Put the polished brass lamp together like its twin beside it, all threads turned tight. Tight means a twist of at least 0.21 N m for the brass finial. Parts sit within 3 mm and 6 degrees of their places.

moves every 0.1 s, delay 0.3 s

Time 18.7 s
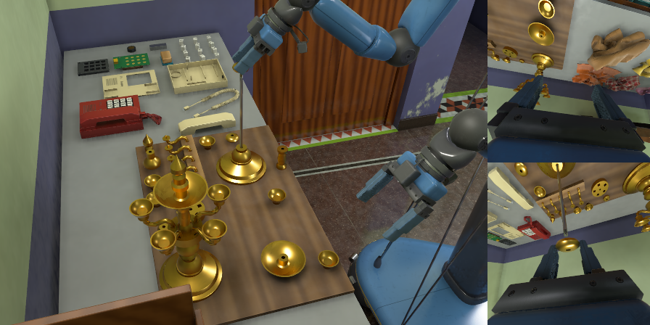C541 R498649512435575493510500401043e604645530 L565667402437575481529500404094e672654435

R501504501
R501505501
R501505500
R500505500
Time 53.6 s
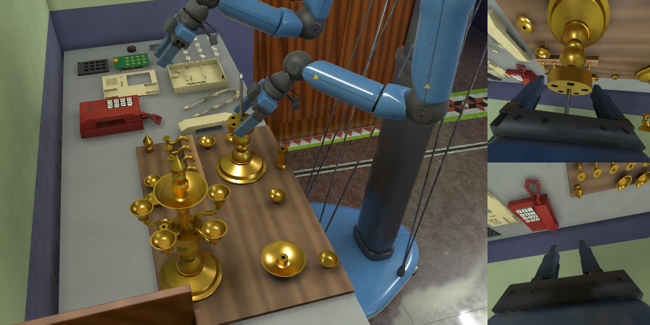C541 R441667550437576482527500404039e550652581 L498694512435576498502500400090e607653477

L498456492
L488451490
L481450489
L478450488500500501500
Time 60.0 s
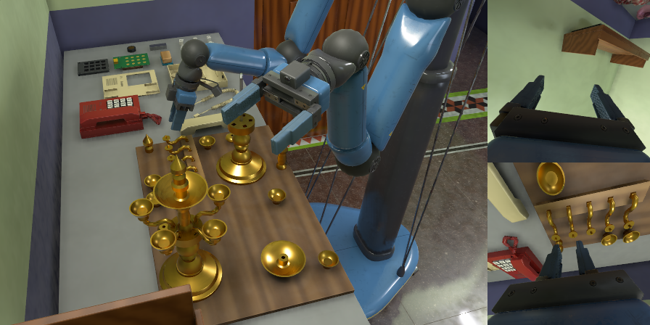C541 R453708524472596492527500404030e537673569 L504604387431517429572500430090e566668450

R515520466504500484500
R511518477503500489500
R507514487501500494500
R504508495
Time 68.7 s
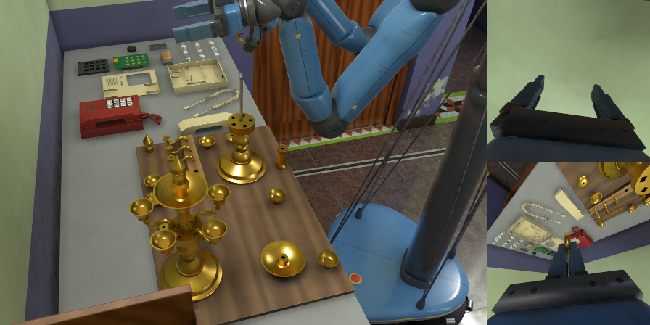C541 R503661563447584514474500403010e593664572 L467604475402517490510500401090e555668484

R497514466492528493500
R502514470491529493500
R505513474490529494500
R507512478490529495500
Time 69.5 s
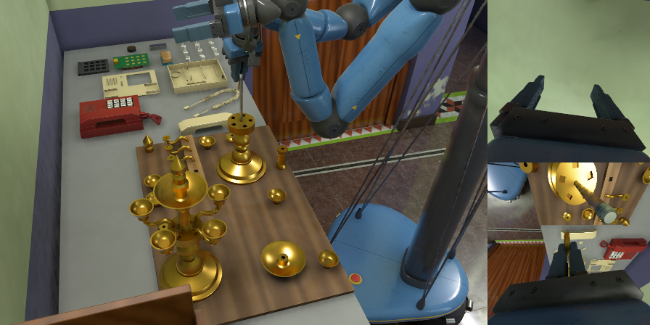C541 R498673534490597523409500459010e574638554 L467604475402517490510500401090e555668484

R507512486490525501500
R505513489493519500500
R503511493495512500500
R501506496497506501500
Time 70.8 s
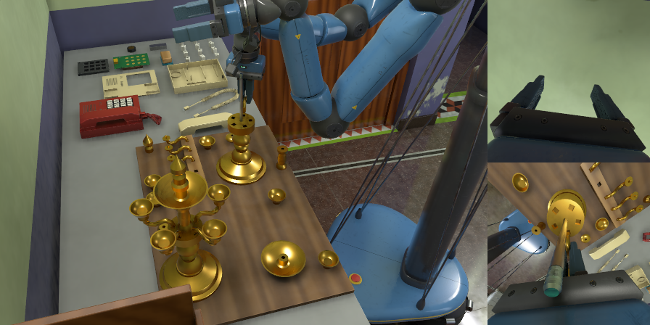C541 R504683523500600500403500522010e575640555 L467604475402517490510500401090e555668484

R501505500
R500505500
R500506500
R500505500
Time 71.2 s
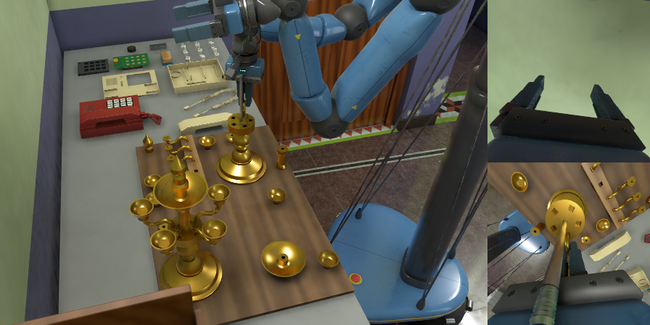C541 R503685523501600500402501522010e575640555 L467604475402517490510500401090e555668484

R500505500
R500505500
hold
hold
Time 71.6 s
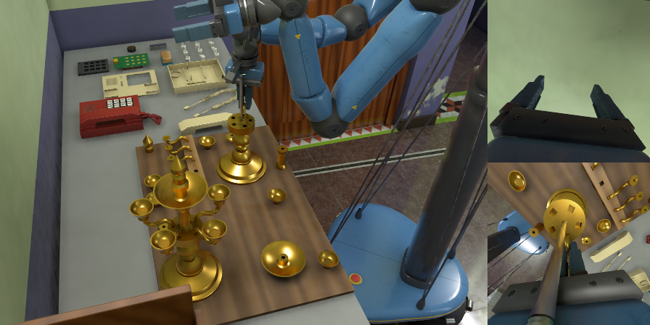C541 R503688523501600500402501522010e575640556 L467604475402517490510500401090e555668484

hold
hold
R500500499
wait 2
R500501499500500499516
hold
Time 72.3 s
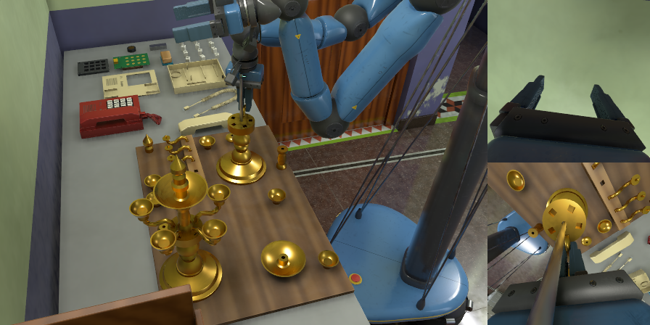C541 R503689523501600500402501522010e575640556 L467604475402517490510500401090e555668484

hold
hold
hold
hold
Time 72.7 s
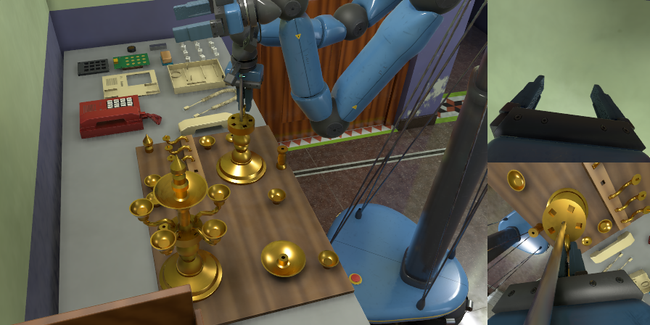C541 R503689523502600500402501522010e574640555 L467604475402517490510500401090e555668484

R500499501 L500500500500500500460
R500492501 L500507501500500497460
R500483501 L500518503501499493460
R500478503501498500500 L499532504501498489460
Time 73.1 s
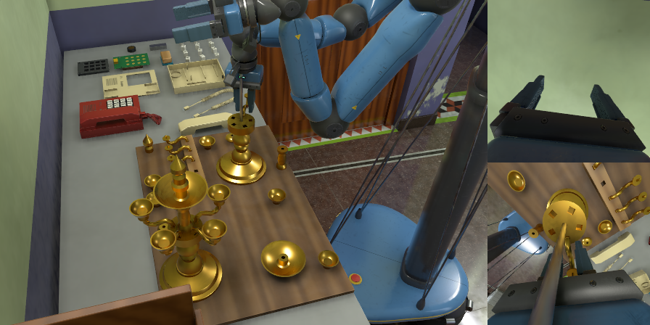C541 R503690523502600500402502522026e575640555 L467604474402517490510500401090e555668484

R499477508503496500500 L498545505502498484462
R494480520506492500500 L497553506503498481500
R490485535509486499500 L498557506503498480500
R487491547512481499500 L498558508503498479500
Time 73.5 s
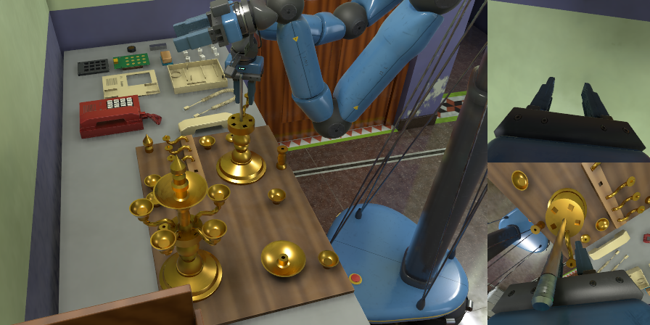C541 R503682524502600501402501520026e574639555 L467615476405529489512500401046e557669485

R484496553514479500500 L499557508503497479500
R485499556514479501500 L499557508503497479500
R488500556513480502500 L500556507503498479500
R493500556512482503500 L500556507504498479500
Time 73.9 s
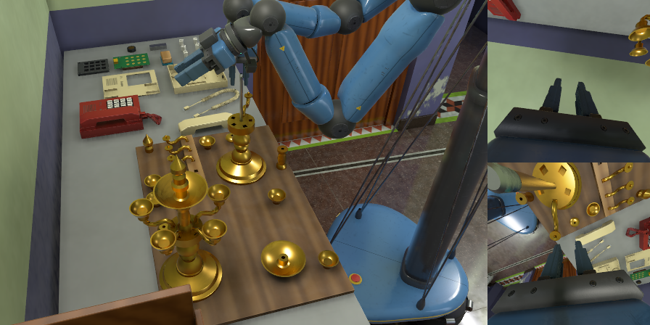C541 R498677540500599516400500497026e571636558 L466640479419557488515501401030e560671487

R498499556510485503500 L501555507504498479500
R504499555507488502500 L501554508504498480500
R508499555506491502500 L500555508504498480500
R512498553504494502500 L500554508504498480500
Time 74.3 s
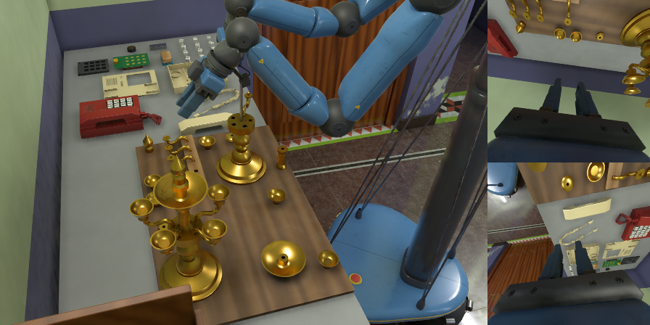C541 R493677562491595531404500472026e573642565 L465662481438578489519501402030e560671488

R516497551503496501500 L501553508505498480500
R520498550502497500500 L501553508505497480500
R524498548502497500500 L501553507505497480500
R527498546502497501500 L501551508505498481500
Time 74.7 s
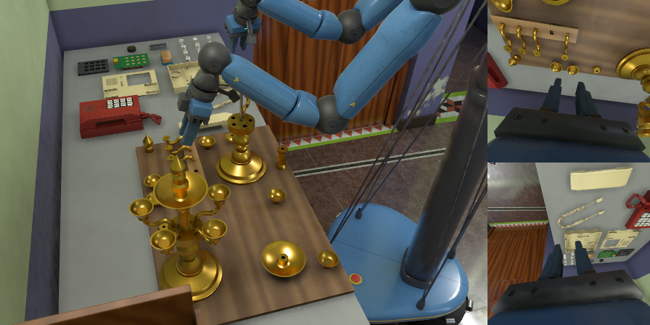C541 R497676589482591538410500457026e580653576 L465690485469595493523500403030e556669489

R530499545503496502500 L501548507504499483500
R532500544504494502500 L501538505503499488500
R534500542504493502500 L502526503502499493500
R535499540504493502500 L502514501501499497500
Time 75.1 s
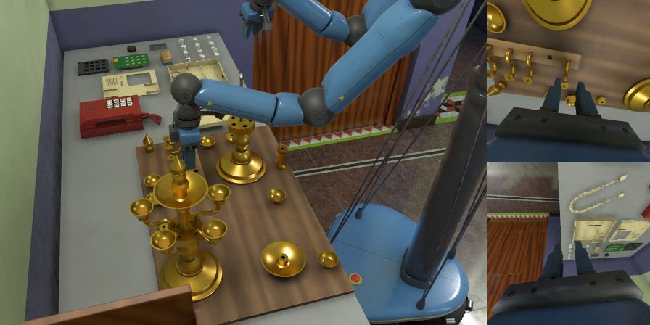C541 R506675607480590539412500453026e588661586 L466710488495600499526500403030e547664488

R536499539505493503500
R537500538505492503500
R538501537505491503500
R539501536505491504500
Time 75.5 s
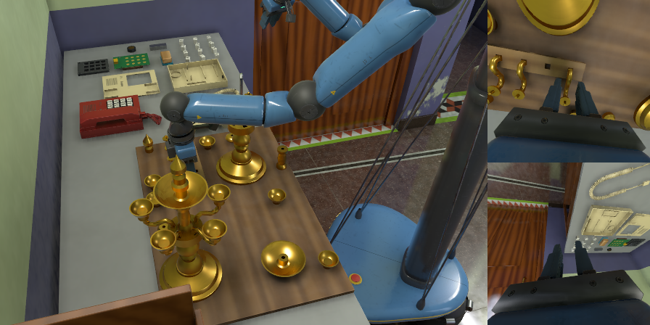C541 R521675626472587541417500444026e602670593 L466723490508600502528500404030e541659488

R539501535505491504500
R538501533505490504500
R537501531505490504500
R530501525504493504500
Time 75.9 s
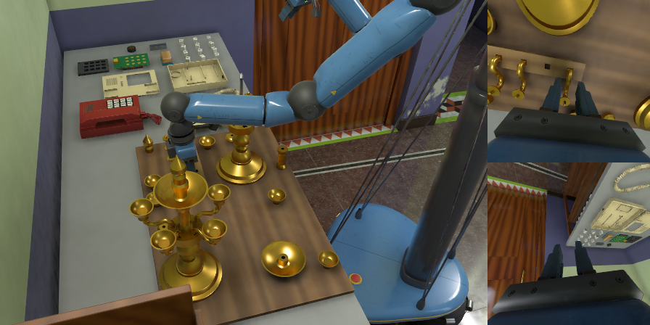C541 R540675644460581543426500432026e619676596 L466723490508600502528500404030e541659488

R521500517502495503500
R510500509
R503501503501500500500
hold
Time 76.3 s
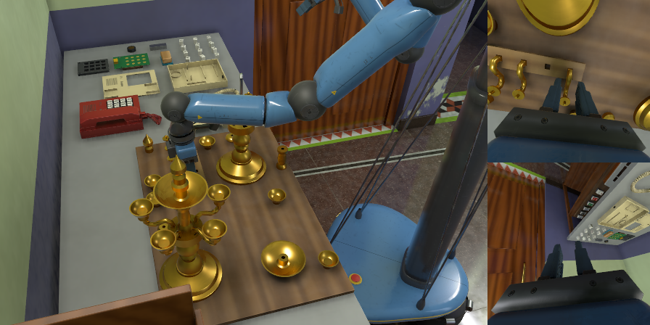C541 R554676657450576542436500423026e633679594 L466723490508600502528500404030e541659488

hold
R500499500 L500505501
L501510501
L501511501
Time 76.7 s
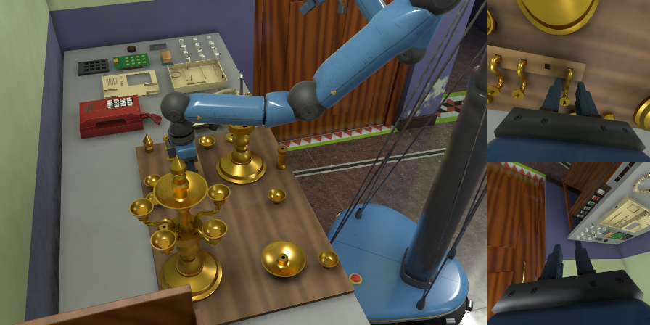C541 R556676658449575542437500423026e635680593 L466723490508600502528500404030e541659488

L501511501500501500470
L500508501
L500504500
hold
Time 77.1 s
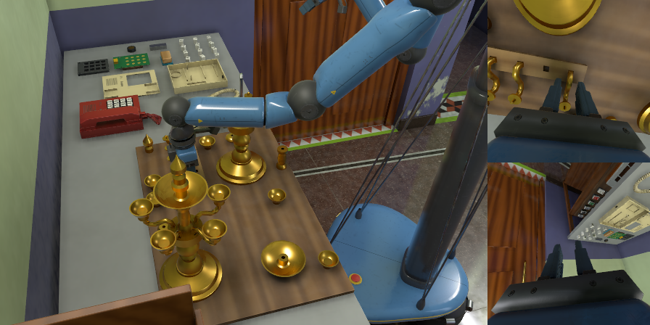C541 R556676658449575542436500423026e635680593 L466727490508600502527500404030e541659488

hold
hold
hold
hold
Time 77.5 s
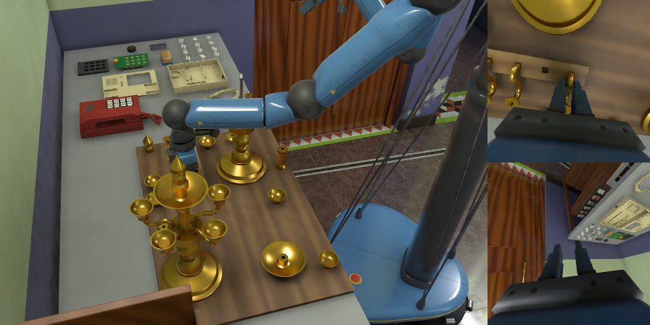C541 R556676658449575542436500423026e635680593 L466729490508600502527500404011e540659489

hold
L500491500
L501483499
L506482497
L514486493500501501500
L526492487500504502500
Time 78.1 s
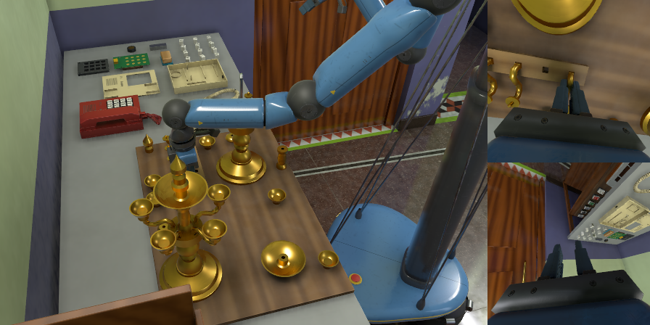C541 R556676658449575542436500423026e635680593 L466727490508600502527500404010e541659489

L537499480499505503500
L544505476499506504500
L547507476499507504500
L548506481499507504500
